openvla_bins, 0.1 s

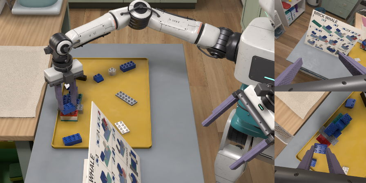R -257 45 1681, -1 78 62, 83 -34 44, 40. L 222 138 1211, -65 64 42, -45 -76 46, 128. Base. Camera 1185, 1 -78 -62

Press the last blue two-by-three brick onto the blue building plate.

130 121 136 128 103 108 61 128 128 128 128 128 128 255 128 128 128
